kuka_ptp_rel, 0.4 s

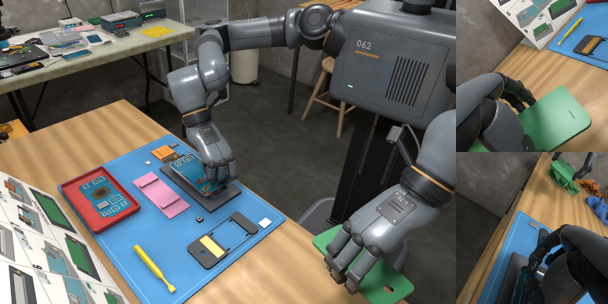R joints 41 72 -37 116 98 -65 -29, 524 -177 840, -1 -3 -100, 27 96 -3, 0, tips 17 36 108, 25 55 110, 6 45 63, -14 43 57. L joints 61 76 -50 105 -102 63 -155, 570 164 911, -1 1 -100, -94 34 1, 67, tips 17 -6 124, 28 -90 125, 6 -90 124, -16 -90 121. Torso joints 520. Camera 933 226 1355, -58 -54 -61, -67 74 -1

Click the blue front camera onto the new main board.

R: PTP_REL {A1 0.26, A2 -0.02, A3 -1.39, A4 -0.19, A5 -0.35, A6 1.07, A7 -0.24}
L: PTP_REL {A1 -0.07, A2 0.00, A3 -0.03, A4 0.02, A5 -0.06, A6 -0.08, A7 0.02}
L: GRIP(52.0)
L: SET_index({index_x -1.0, index_y 0.0, index_z 0.7})
